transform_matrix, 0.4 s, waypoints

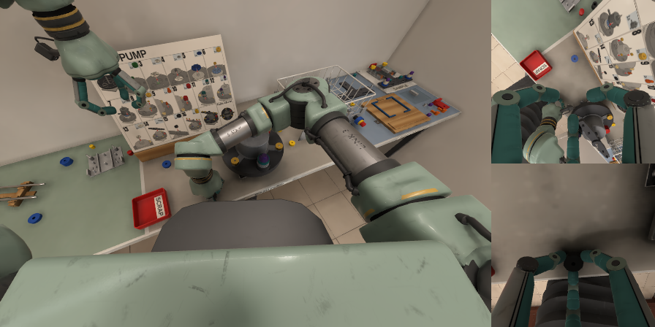R 309 108 16, 0 0 -100, -27 -96 0, 28, tips 0 -21 147, 19 11 147, -20 12 147. L 441 280 291, 0 -1 -100, 95 31 -1, 44, tips 0 30 132, 26 -15 132, -26 -15 132. Base. Camera 95 0 558, 53 -2 -85, -4 -100 0
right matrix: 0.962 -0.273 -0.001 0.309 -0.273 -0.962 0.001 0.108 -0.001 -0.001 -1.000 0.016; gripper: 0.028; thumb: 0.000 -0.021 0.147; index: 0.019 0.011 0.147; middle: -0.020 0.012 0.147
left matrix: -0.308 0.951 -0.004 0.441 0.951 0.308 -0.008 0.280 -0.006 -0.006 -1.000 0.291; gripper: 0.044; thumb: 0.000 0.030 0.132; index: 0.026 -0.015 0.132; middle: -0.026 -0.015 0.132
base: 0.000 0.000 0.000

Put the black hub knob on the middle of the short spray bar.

right matrix: 0.962 -0.273 -0.001 0.309 -0.273 -0.962 0.001 0.107 -0.001 -0.001 -1.000 0.039; gripper: 0.010; thumb: 0.000 -0.008 0.140; index: 0.002 0.001 0.137; middle: -0.002 0.001 0.138
left matrix: -0.308 0.952 -0.004 0.441 0.951 0.308 -0.007 0.280 -0.005 -0.005 -1.000 0.291; index: 0.026 -0.015 0.133
